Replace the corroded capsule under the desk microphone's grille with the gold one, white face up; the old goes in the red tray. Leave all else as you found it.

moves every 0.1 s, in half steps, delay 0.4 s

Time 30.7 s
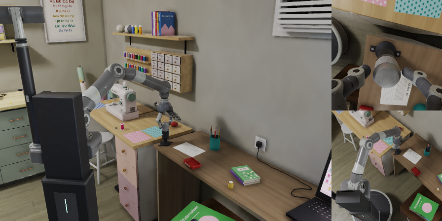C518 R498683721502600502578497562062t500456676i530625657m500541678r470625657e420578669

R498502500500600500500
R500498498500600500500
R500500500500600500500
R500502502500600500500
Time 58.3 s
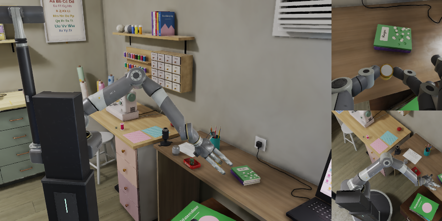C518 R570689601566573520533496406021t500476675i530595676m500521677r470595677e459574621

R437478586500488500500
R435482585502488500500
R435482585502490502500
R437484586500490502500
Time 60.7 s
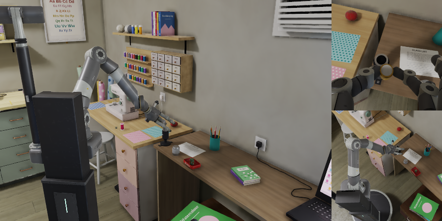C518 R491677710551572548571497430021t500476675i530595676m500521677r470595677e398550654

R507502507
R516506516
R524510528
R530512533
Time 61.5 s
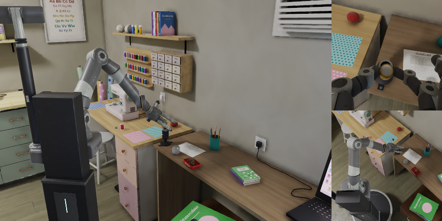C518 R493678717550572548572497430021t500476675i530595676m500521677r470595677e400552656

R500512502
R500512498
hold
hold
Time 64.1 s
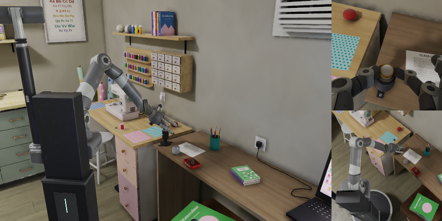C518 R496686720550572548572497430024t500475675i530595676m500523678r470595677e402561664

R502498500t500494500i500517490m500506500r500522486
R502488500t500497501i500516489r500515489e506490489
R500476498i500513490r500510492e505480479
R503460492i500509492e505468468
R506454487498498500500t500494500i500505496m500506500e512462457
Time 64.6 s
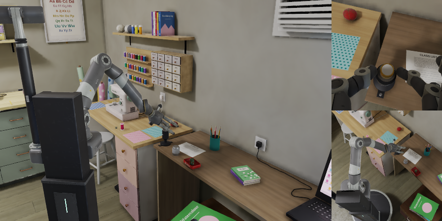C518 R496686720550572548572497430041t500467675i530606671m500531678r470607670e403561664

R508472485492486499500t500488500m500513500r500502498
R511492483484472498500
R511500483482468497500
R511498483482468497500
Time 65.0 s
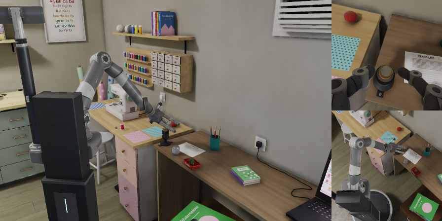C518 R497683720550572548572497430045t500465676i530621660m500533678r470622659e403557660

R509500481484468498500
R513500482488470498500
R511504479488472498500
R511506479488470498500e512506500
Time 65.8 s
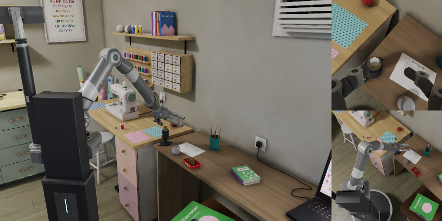C518 R501678712534580549592482465069t500453676i530625657m500546678r470625657e423549639

R530526446471422488500
R528532449468424483500
R525536451462428480500
R527540451460428482500
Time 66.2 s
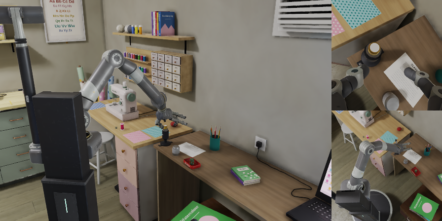C518 R503679707522584549597477495069t500453676i530625657m500546678r470625657e427553640

R527542453462428486500
R524540457467434491500
R522534463470444496500
R514524474478460497500
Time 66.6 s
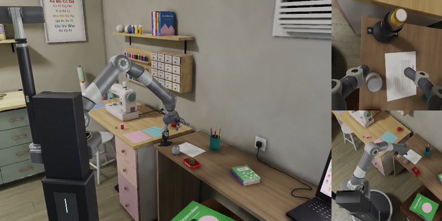C518 R509686695506593536579474555070t500453676i530625657m500546678r470625657e435560642

R508514485486476498500
R503506492494488499500
hold
hold
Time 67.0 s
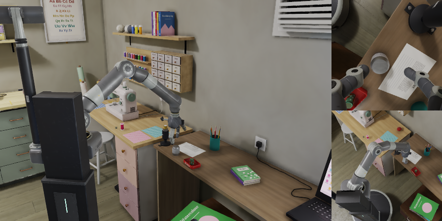C518 R515695683501600509533491594070t500453676i530625657m500546678r470625657e440569647

hold
R500508500t500501500m500499500
R500520500t500505500i500499501m500492500r500498502
R500532500t500502500i500500499m500497500r500500501
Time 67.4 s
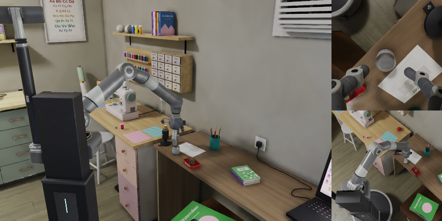C518 R516697681501600503521497598070t500453676i530625657m500546678r470625657e441572648

R498538500t500506499i500499501m500492499r500498502
R498540500t500499500i500501499m500502500r500500499e508524513
R500540500t500504500m500497500
R498534500t500511501i500502498m500490501
R500524498500500500500t500512500
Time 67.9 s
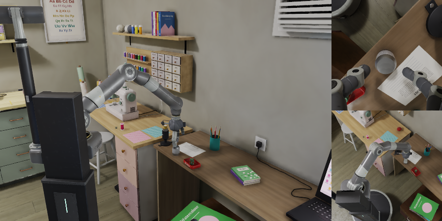C518 R516702681501600503522497598063t500455676i530624657m500541678r470624657e442574649

R500510498t500502500m500497500
R500502500t500508498i500500499m500486496r500503497
Rt500517495i500497503m500472490r500499500
Rt500523492i500494505m500464486r500496503
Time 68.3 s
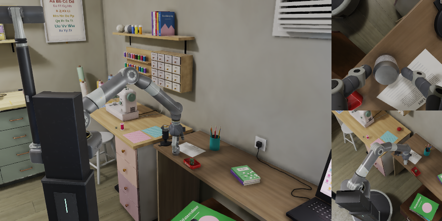C518 R516710681501600503522497598055t500459676i530623659m500537678r470620661e444579651

Ri500493505m500466487r500495504
Rt500525493i500492506m500465487r500496503
Rt500524493i500493505m500464487r500498502
Ri500493505r500498501
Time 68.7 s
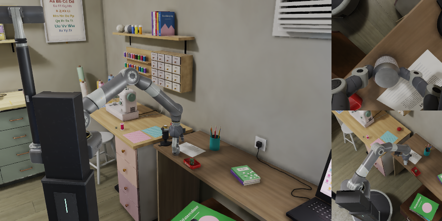C518 R516711681500600503522497598046t500464676i530620661m500533678r470618663e445580651

hold
Ri500498501r500499501
R500498500
R500488500
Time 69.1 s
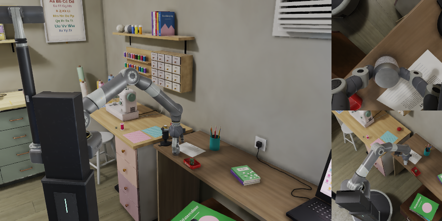C518 R516712681500600503522497598044t500465675i530611668m500533677r470610669e445580651

R500474500i500498501
R500452500i500496502
R500430500
R498410502i500496502
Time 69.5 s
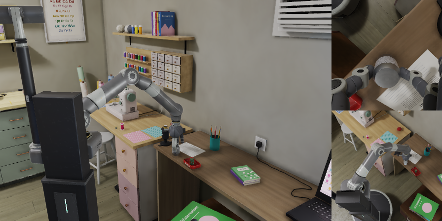C518 R516711681501600503522497598044t500465675i530606671m500533677r470607671e445580651

R495402505500496500500i500496502
R491410521498472500500
R485422536498446502500i500496502
R479432547498430502500
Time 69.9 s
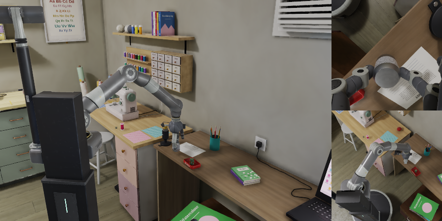C518 R516704681501600503522497598044t500465675i530604672m500533677r470608670e442573649

R476436551498424500500
R474440553498420500500
R476448555498420500500i500498500
R478462555500422502500
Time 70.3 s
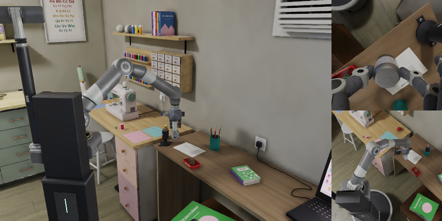C518 R514682685500600503501497600044t500465675i530599675m500533677r470608670e436564646

R476474553500422502500i500498501
R476488553500420502500e500514514
R474498555500422500500e501518518
R474510555500422500500
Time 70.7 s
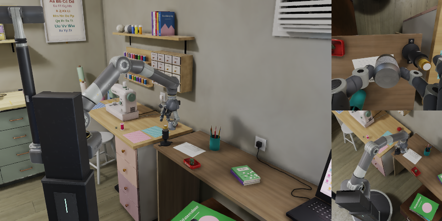C518 R509670695500600501450499587044t500465675i530597675m500533677r470608670e434561644

R476518551500422502500
R479518547502430502500
R482516540502442502500
R486510526502460500500
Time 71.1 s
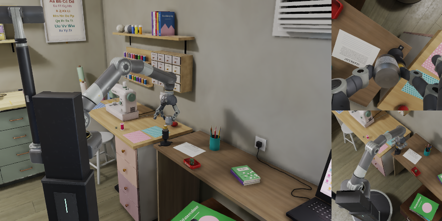C518 R504665709498600500407498536044t500465675i530595676m500533677r470608670e435564647

R491506517502476500500
hold
R500500502500498500500
hold
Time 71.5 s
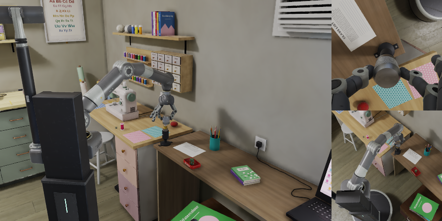C518 R499669719497600499402497483044t500465675i530595677m500533677r470608670e438570650

hold
R496506497501500496500
R494514497503500492500
R490520497503500490500
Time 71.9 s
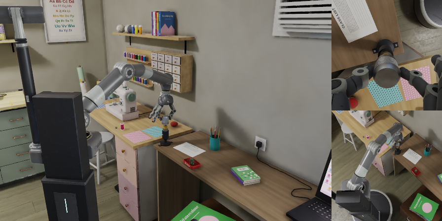C518 R498670722497600499404497472044t500465675i530595677m500533677r470608670e438571651

R490524497504500488500
R492526499504500488500
R492524499503500490500
R496520499
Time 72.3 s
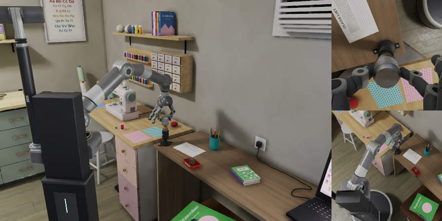C518 R497672721501600500404501472044t500465675i530595677m500533677r470608670e437569650

R500516498
R504512501
R504506501
R506502501
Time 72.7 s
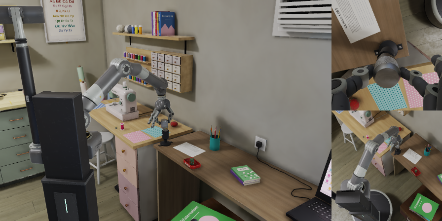C518 R496677721508600503404508472044t500465675i530595677m500533677r470608670e434566650

R508504503499500504500
R508508503496500512500
R506512501494500515500
R504512501496500514500
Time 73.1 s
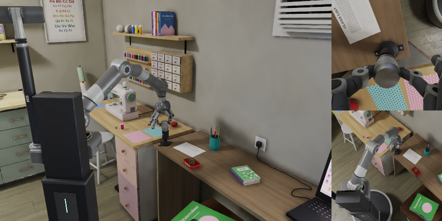C518 R496680721508600503404509472044t500465675i530595677m500533677r470608670e434567651

R502512500499500510500
R502508500
hold
R498504500
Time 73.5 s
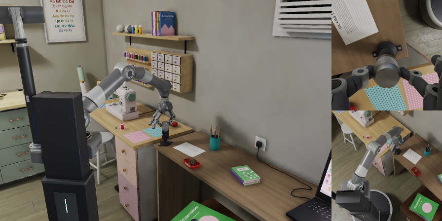C518 R498682721500600500404500472044t500465675i530595677m500533677r470608670e438573652

hold
R498504500500504500500
R498504500500530500500
R498504500498560500500
R498504500498582500500
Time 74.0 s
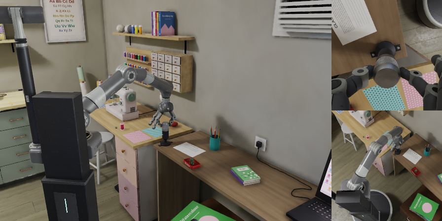C518 R498683721497600500404497472044t500465675i530595677m500532677r470608670e440576653

R498504500500596500500
R498504498500602500500
R498504500500602500500
R498504500500602500500e473496520
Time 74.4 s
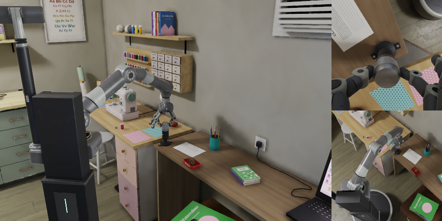C518 R498683721497600500400497494044t500465675i530595677m500532677r470608670e439576653

R498504500500604500500
R498504500500604500500
R498504500500602500500
R498504500500602500500
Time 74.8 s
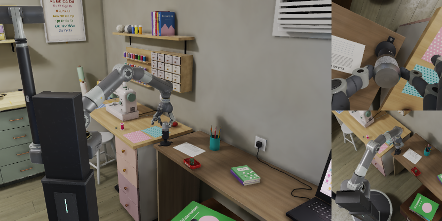C518 R498683721498600502423497564044t500465675i530595677m500532677r470608670e435574656

R498504500500604500500
R498504500500604500500
R498504500500602500500
R498504500500602500500e468516528
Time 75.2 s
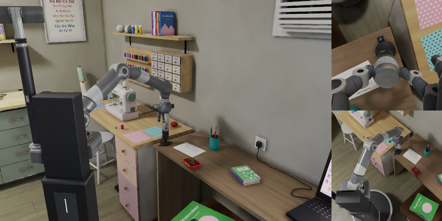C518 R498683721500600503490497599044t500465675i530595677m500533677r470608670e429574661

R498504500500602500500
R498504500500604500500
R500504500500604500500
R500504500500602500500
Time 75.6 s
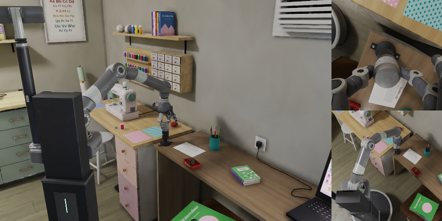C518 R498683722502600502563497578044t500465675i530595677m500533677r470608670e424575665

R498504500498602500500
R500504500498602500500
R500504500500602500500
R498504498500604500500
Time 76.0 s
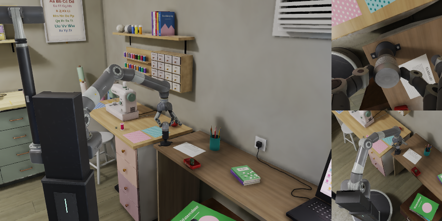C518 R498683722503600501599497511044t500465675i530595677m500533677r470608670e418580671

R500502498500604500500e485536522
R500502500500602500500
R498504498500602500500
R498504498500604500500
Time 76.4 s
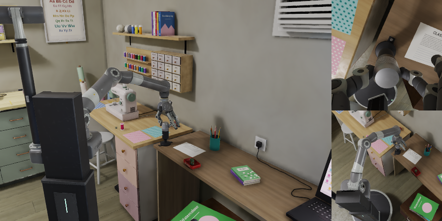C518 R498683722502600498579497439044t500465675i530595677m500533677r470608670e415586675

R498502498500604500500
R498502498500602500500
R498504498500602500500
R498502500500602500500
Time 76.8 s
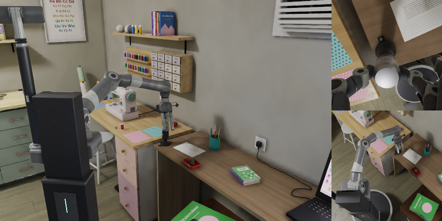C518 R498683722500600497513497401044t500465675i530595677m500533677r470608670e412593679

R498502500500600500500e492536513
R498502500500590500500
R498502500500574500500t500518495m500472491
R498502500500544500500t500506499m500490498
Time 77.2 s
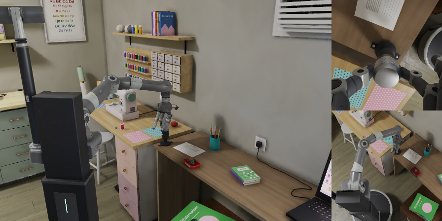C518 R498683721498600498439497421044t500465675i530595677m500533677r470608670e411598682

R498502500500518500500t500499500m500501500
Rt500498500m500502500
Rt500497500m500503500
Rt500497500m500504500
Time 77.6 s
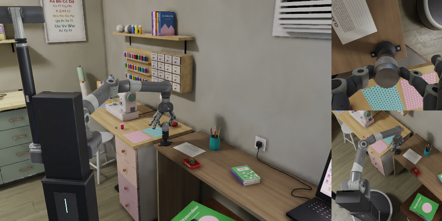C518 R498683721497600499403497476044t500465675i530595677m500533677r470608670e409605684

Rt500494500i500514492m500506500r500508494
Rt500494500i500517491r500512491
R500498500500478500500t500496500i500517490r500512490
R500498500500448500500i500515489r500509493
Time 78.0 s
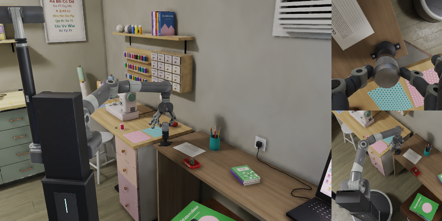C518 R498683721497600500401497484049t500462676i530595677m500535678r470608670e409605684

R500498500500424500500i500511491r500506495
R500498500500408500500i500510492r500504496
R500498500500402500500i500506495r500502498
R500498498500400500500r500501499
